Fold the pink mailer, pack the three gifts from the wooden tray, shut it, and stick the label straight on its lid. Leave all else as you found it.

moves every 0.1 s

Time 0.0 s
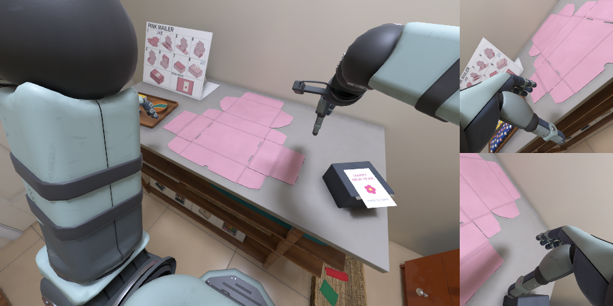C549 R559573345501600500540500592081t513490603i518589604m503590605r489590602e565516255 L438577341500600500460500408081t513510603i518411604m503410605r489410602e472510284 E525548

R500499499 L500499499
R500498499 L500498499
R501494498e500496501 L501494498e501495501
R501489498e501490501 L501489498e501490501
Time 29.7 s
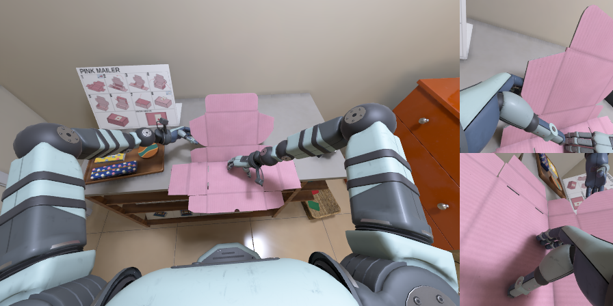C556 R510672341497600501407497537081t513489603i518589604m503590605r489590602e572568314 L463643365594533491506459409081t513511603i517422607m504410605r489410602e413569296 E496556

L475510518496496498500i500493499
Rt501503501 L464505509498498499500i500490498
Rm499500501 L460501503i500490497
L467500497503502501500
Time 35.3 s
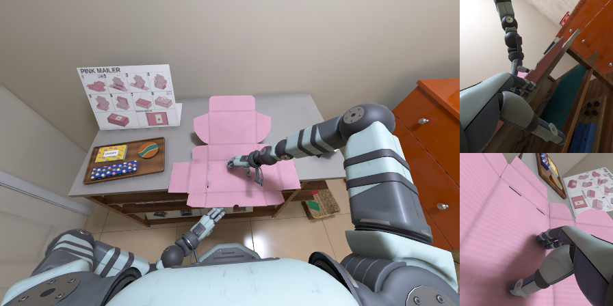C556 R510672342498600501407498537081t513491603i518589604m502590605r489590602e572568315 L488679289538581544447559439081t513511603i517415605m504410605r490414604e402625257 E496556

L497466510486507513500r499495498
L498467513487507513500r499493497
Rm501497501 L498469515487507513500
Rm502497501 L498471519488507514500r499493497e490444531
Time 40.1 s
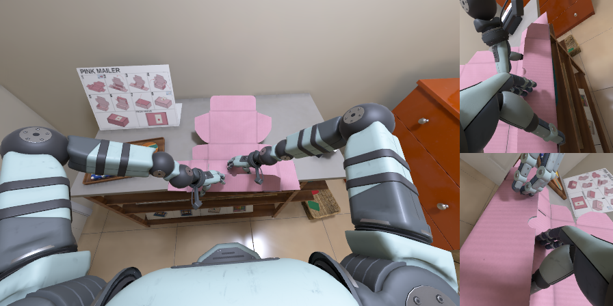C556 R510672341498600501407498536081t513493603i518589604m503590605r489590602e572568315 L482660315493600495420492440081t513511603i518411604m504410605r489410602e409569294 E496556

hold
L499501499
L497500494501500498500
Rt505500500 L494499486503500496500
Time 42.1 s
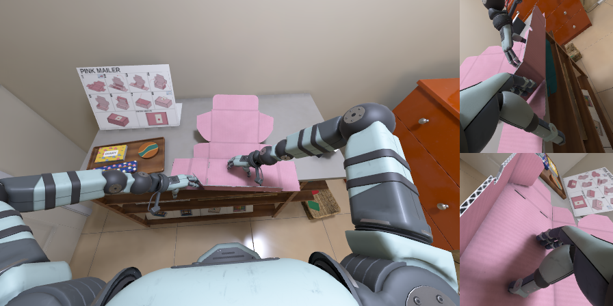C556 R510672342498600501407498537081t515492603i518589604m503589605r489590602e572568314 L457667315508600501413508451081t513511603i518411604m504412605r490410602e386576270 E496556

Rm502498501 L527495523494517498500
Rt499501500 L528497515493518498500
L529499505492516498500
Rt498501500 L530500496493513498500i500495498
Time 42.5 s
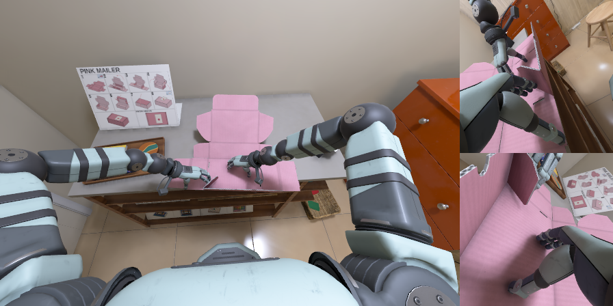C556 R510672341498600501407497537081t515493602i518589604m503590605r489590602e572568314 L467666320510599489404507472081t513511603i517413605m504411605r490410602e397574284 E496556

L523501492495508498500
L515501492497504499500i500497499
Rt497501500m502497500 L507501495i501496499
Li501495498
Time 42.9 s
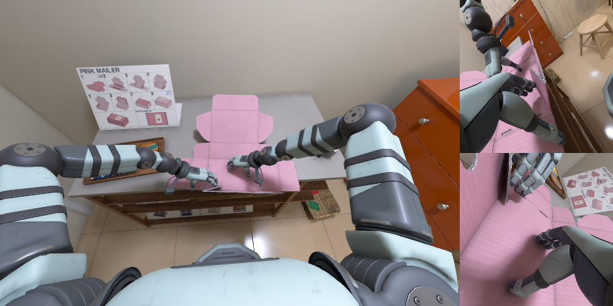C556 R510672341498600501407498537081t514493602i518589604m504590605r489590602e572568314 L473666318511598485403508477081t513511603i517411604m504411605r490410602e402575289 E496556

hold
Rt497501500 Li501497499
hold
Rm501498501
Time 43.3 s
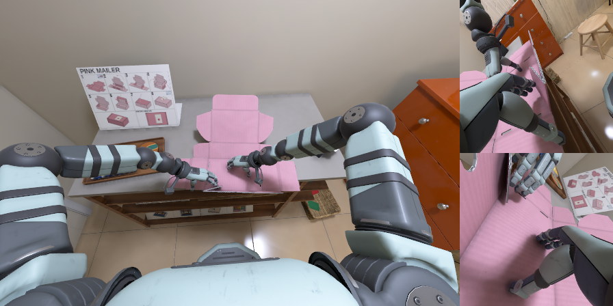C556 R510672341498600501407498537081t514493602i518589604m504590605r489590602e572568314 L473667318511598485403508477081t513511603i518409603m504411605r490410602e402575289 E496556

L500500500
L496499501501499501500i501500500
L490498503502497501500
Rt496501500m501498501 L479497504505493501500i501502501
L468497504507489501500
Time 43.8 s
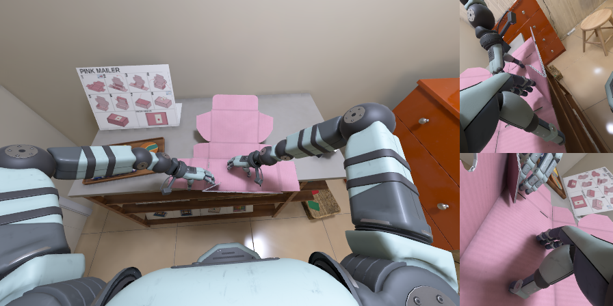C556 R510672341498600501407498537081t514493602i518589604m504590605r489590602e572568314 L468666319511599489404507473081t513511603i518409603m504411605r490410602e399574286 E496556

L463497498509487500500e467502467
L463498488509488499500i500501500
Rm501498501 L468496475508494497500i499501500
L476492467507500495500
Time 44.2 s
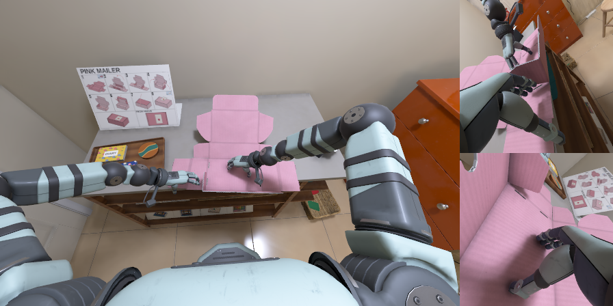C556 R510672341498600501407498538081t514493602i518589604m504589605r489590602e572568314 L455665316512599501409511460081t513511603i519411604m504411605r490410602e386575270 E496556

L492491462505503495500
L508492461503503497500
L519494463501503498500
Rm501498501 L525494466500504498500
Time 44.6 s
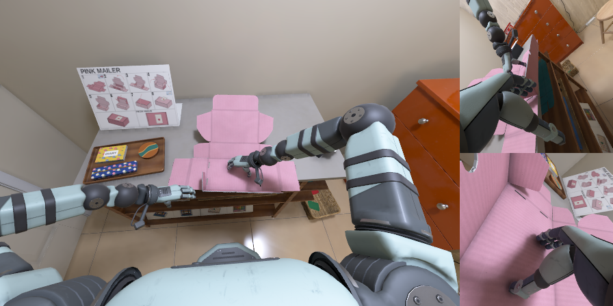C556 R510672341498600501407497538081t513493602i518589604m503589605r489590602e572568315 L455662301518598507409520464081t513511603i518411604m504411605r490410602e380576257 E496556

L532497478500503499500
L539500492e514509529
L534501508e516507533
L522501519e517504529
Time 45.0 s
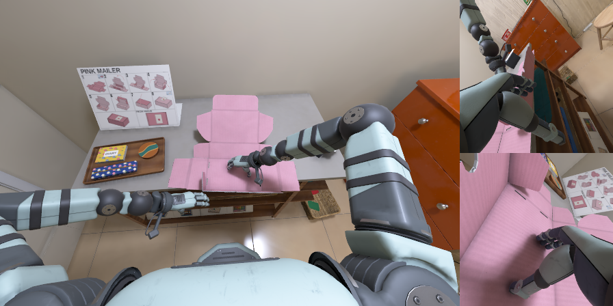C556 R510672341498600501407497537081t513493602i518589604m503589605r489590602e572568315 L469661296519598507408521467081t513511603i518411604m504411605r490410602e383578266 E496556

L510500520e512500519
L504500515e507499511
Rm501499501 L501500508r499499500e504499506
hold
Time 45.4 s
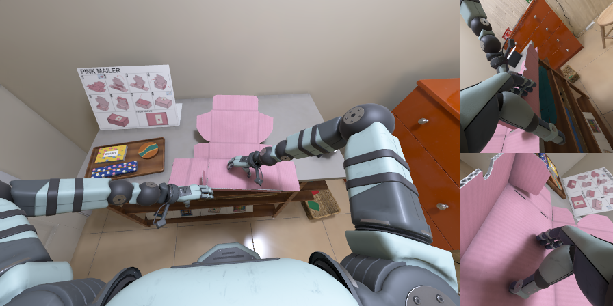C556 R510672341498600501407497537081t513493602i518589604m503589605r489590602e572568315 L471661302519598507408521467081t513511603i518411604m504411605r490410602e387578271 E496556

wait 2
Rt496501500
Lr499500499
L501499499t500498500i500506501m500502500r500502500
L501495496t500495501i500510501m500506500r500505500
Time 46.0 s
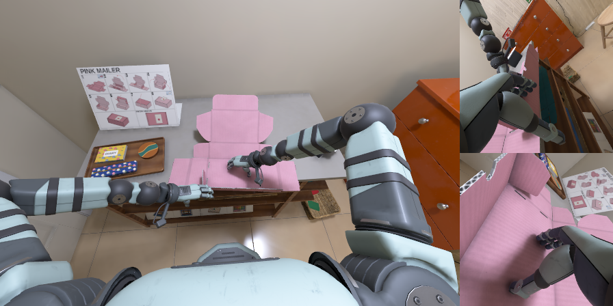C556 R510672341498600501407497538081t513493603i518589604m503589606r489590602e572568315 L471661302519598507408521467081t513509603i518414605m504411605r489411602e387577271 E496556

Rm501499500 L503489494500499500500t500492501i500512501m500509500r500508500
L509480503499497502500t500490501i500512500m500511500r500510500
L516473516498494504500t500489500i500511500m500511500r500511500
L520471527498491506500t500489500m500511500r500511500
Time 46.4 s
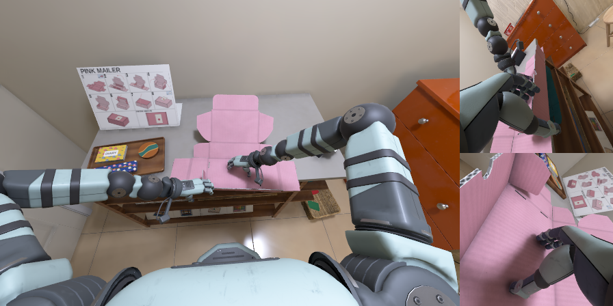C556 R510672341498600501407498538081t513493603i518589604m503589605r489590602e572568315 L475652306516599506409517461059t513498604i518429605m504424605r490423602e388573274 E496556

L520475529497488506500t500489500i500506500m500511500r500512500
L515486526496486506500t500494500i500505500m500505500r500505500
L510495523495484506500t500495500m500505500r500505500
L507501521495483507500t500499500i500501500m499500500r500503500
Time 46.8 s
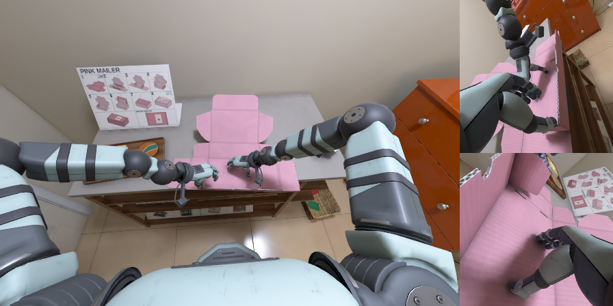C556 R510672341498600501407498538081t513493603i518589604m503590605r489590602e572568315 L480648316506600502418506443044t513490604i518434605m504432605r490431602e398564284 E496556

L507502521495483507500t500491499i500505500m500503500e527492521
L508504522496483506500t500499500i500500501m500501500r500501500e528494520
L508509521496484506500t500497500i500501500r500501500e531497520
L509523516497488504500t500502500i500498500m500501500e528511519
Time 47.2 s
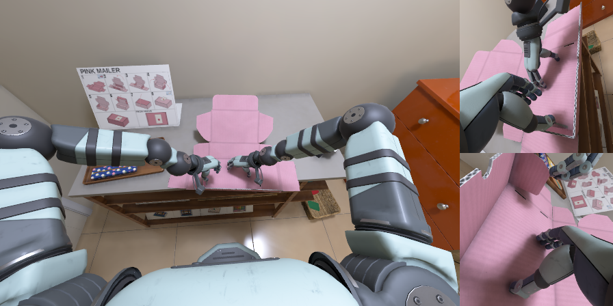C556 R510672341498600501407498538081t513493603i518589604m503590605r489590602e572568315 L482651325497600496434495425039t513486604i518435605m504434605r490433602e409561293 E496556

L509537511498493503500
L507542506499497501500
L506538503
Rm501499501 L505527501
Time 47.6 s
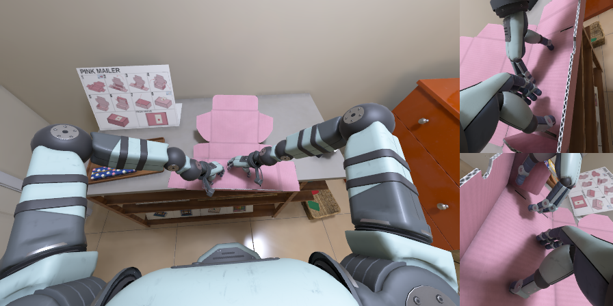C556 R510672341498600501407498538081t513493603i518589604m503590605r489590602e572568314 L485667327496600494437493423040t513487604i518435605m503434605r490434602e417571298 E496556

L503516501
L501508500
hold
hold
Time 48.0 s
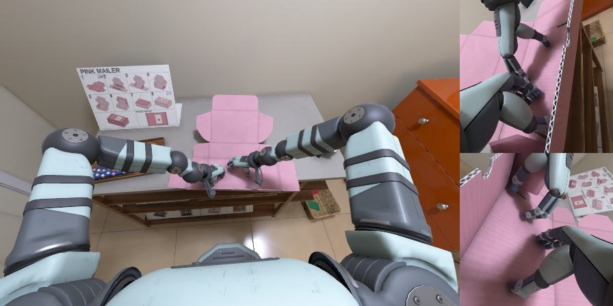C556 R510672341498600501407498538081t513493603i518589604m503590605r489590602e572568314 L485670328496600495437493423040t513487604i518434605m503434605r490434602e418575299 E496556

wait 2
L501499500
hold
L500501500
L500504500
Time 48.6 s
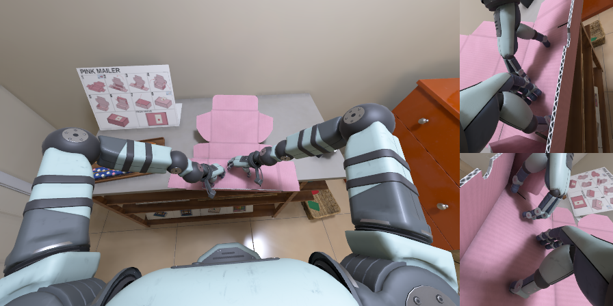C556 R510672341498600501407497538081t513493603i518589604m503590605r489590602e572568314 L485670328496600495437493423040t513487604i518434605m503434605r490434602e418575299 E496556

L500506500
L500506500
L500507500
L500507499
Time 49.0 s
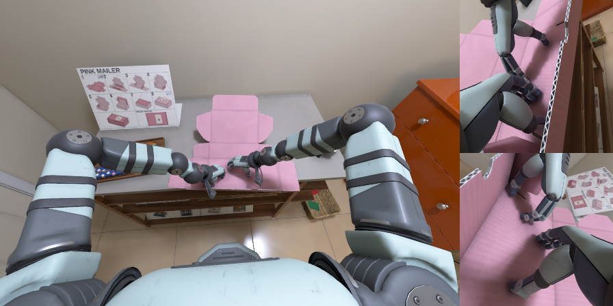C556 R510672341498600501407498538081t513493603i518589604m503590605r489590602e572568315 L486672328497600495437494423039t513487604i518436605m503436605r490434602e419576300 E496556

Rm501498500 L499508498
Rt497501500 Lm500498501
Li500497501m500497501
hold
Li500496501m500496501
Li501495501
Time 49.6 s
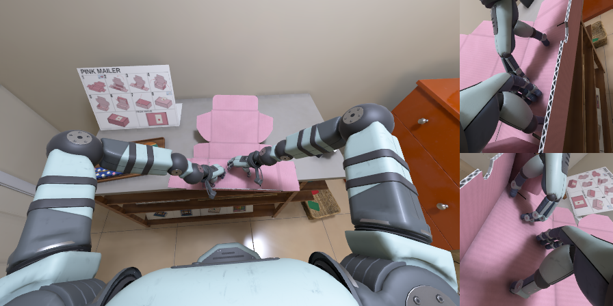C556 R510672342498600501407498537081t513493603i518589604m503590605r489590602e572568315 L486672329497600496437495422039t513487604i517437605m503436605r490434602e419577300 E496556

Rm501498501 Lm500495501
Li501494501
Rt498501500
Lm500495502
L499507498i501494501
Li501493501
hold
L499506498
Li500492501m499495502
Rt499501500
hold
hold
Rm501497501
Li501492501
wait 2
Li501492500
Lm500496501
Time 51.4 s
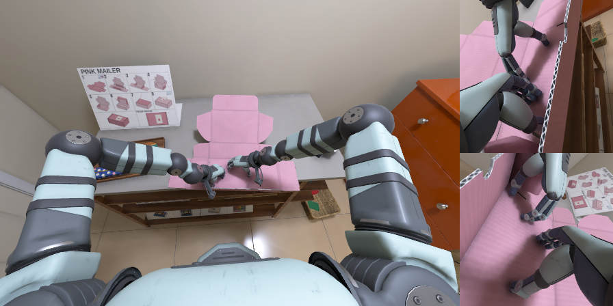C556 R510672342498600501407498537081t513493602i518589604m503590605r489590602e572568315 L485672329497600496437495423041t513487604i518434606m503434606r490434602e419577300 E496556

L500506499
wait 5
Lm500496501
Li500493500
Rt499500500
hold
Rm501497501
Li500494500
hold
Li500495499
hold
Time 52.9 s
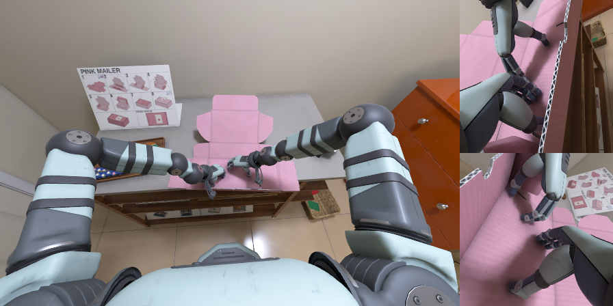C556 R510672342498600501407497537081t513493602i518589604m504589605r489590602e572568315 L486672329497600496437495423041t513487604i518433605m503434605r490434602e419577300 E496556

L499506499
Rt499501500 L499506498i500498500
Li500499500
R502506497499498499500 L499507496499499501500i500500501
R501506496499497499500 L499507494499497501500i500501501
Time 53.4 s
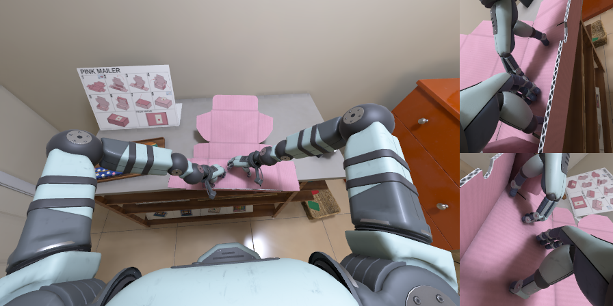C556 R510672341498600501407498537081t513493602i518589604m503590605r489590602e572568315 L486672328497600496437495422042t513487604i518431605m503435605r490434602e419577300 E496556

R500507495500495500500 L499507492498495501500i500502501
R499507494499494500500 L499507490498495501500
R500507494499494499500 L499507489498496501500i500504500m501497501
R500506494499496499500 L499507489497497502500i500506500
